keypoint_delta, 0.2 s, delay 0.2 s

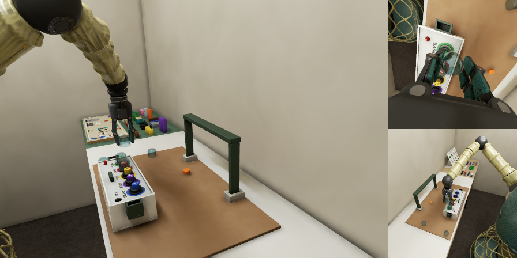R -296 335 985, 0 100 0, 91 0 42, 43. Base. Camera 538, -1 30 95, 100 5 0

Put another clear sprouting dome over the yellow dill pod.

R526481408504499500496499496 B500500500
